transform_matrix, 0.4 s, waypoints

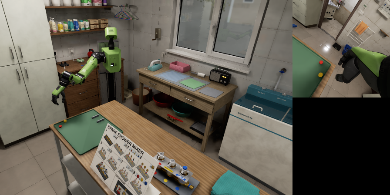R 586 -581 998, 0 0 -100, 41 -91 0, 32, tips 15 24 124, 24 70 126, 6 70 125, -10 40 66. Base. Camera 2072 -520 1775, -80 38 -47, 41 91 3
matrix: 0.913 0.407 -0.003 0.586 0.407 -0.913 0.004 -0.581 -0.001 -0.005 -1.000 0.998; gripper: 0.032; thumb: 0.015 0.024 0.124; index: 0.024 0.070 0.126; middle: 0.006 0.070 0.125; ring: -0.010 0.040 0.066
base: 0.000 0.000 0.000

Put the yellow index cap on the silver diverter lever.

matrix: 0.913 0.407 -0.008 0.589 0.407 -0.914 0.003 -0.580 -0.006 -0.006 -1.000 0.996; gripper: 0.031; thumb: 0.015 0.023 0.124; index: 0.024 0.070 0.125; middle: 0.006 0.071 0.126; ring: -0.010 0.040 0.065
base: 0.040 0.000 0.014
